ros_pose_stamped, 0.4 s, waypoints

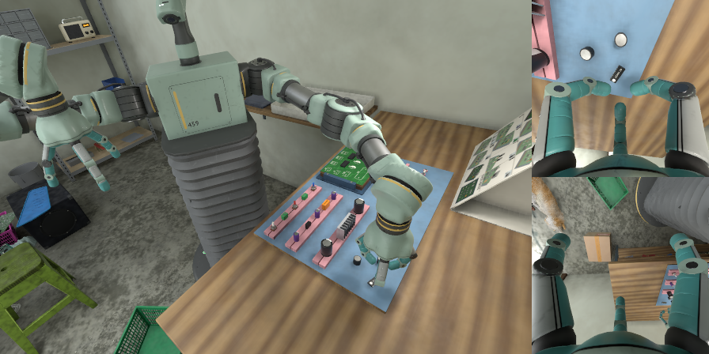R 354 -283 318, 0 0 -100, 0 100 0, 142, tips 0 -82 147, 71 41 147, -71 41 147. L 666 289 70, -1 0 -100, 20 98 0, 30, tips 0 24 133, 20 -12 133, -20 -12 133. Base. Camera 955 -1 624, -79 16 -59, 28 95 -12
right_pose: {position: {x: 0.3545, y: -0.2826, z: 0.3180}, orientation: {x: 0.000, y: -1.000, z: -0.001, w: 0.001}}
right_gripper: {position: 0.1421}
right_thumb: {thumb_x: 0.0000, thumb_y: -0.0818, thumb_z: 0.1467}
right_index: {index_x: 0.0707, index_y: 0.0408, index_z: 0.1467}
right_middle: {middle_x: -0.0707, middle_y: 0.0408, middle_z: 0.1467}
left_pose: {position: {x: 0.6657, y: 0.2888, z: 0.0701}, orientation: {x: -0.103, y: -0.995, z: 0.001, w: 0.005}}
left_gripper: {position: 0.0303}
left_thumb: {thumb_x: 0.0000, thumb_y: 0.0235, thumb_z: 0.1329}
left_index: {index_x: 0.0198, index_y: -0.0116, index_z: 0.1327}
left_middle: {middle_x: -0.0198, middle_y: -0.0116, middle_z: 0.1327}
base: {forward: 0.0000, left: 0.0000, turn_left: 0.000}

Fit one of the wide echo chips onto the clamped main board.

right_pose: {position: {x: 0.3544, y: -0.2826, z: 0.3180}, orientation: {x: 0.000, y: -1.000, z: -0.001, w: 0.001}}
left_pose: {position: {x: 0.6666, y: 0.2876, z: 0.0072}, orientation: {x: -0.124, y: -0.992, z: -0.001, w: 0.000}}
left_thumb: {thumb_x: 0.0000, thumb_y: 0.0234, thumb_z: 0.1328}
left_index: {index_x: 0.0201, index_y: -0.0120, index_z: 0.1327}
left_middle: {middle_x: -0.0201, middle_y: -0.0120, middle_z: 0.1327}
base: {forward: 0.0000, left: 0.0001, turn_left: 0.000}
